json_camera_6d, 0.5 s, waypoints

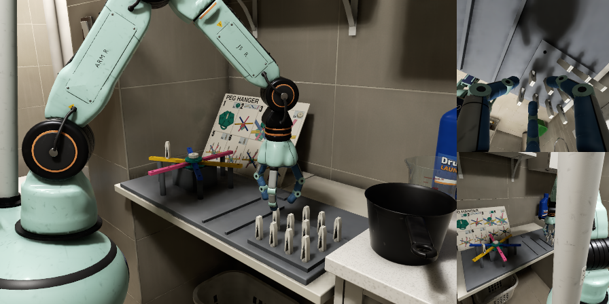R 116 112 922, 2 96 28, 67 20 -72, 52, tips 0 -34 147, 29 17 147, -29 17 147. Base. Camera 479, -2 -96 -28
{"arm": {"position": [0.116, 0.112, 0.922], "rotation": [0.745, -0.202, 0.635, 0.666, 0.199, -0.719], "gripper": 0.052, "thumb": [0.000, -0.034, 0.147], "index": [0.029, 0.017, 0.147], "middle": [-0.029, 0.017, 0.147]}, "base": [0.000, 0.000, 0.000]}

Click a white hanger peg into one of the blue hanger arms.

{"arm": {"position": [0.116, 0.118, 0.924], "rotation": [0.745, -0.203, 0.636, 0.667, 0.193, -0.720], "gripper": 0.052, "thumb": [0.000, -0.034, 0.146], "index": [0.030, 0.017, 0.147], "middle": [-0.029, 0.016, 0.147]}, "base": [0.000, 0.000, 0.000]}
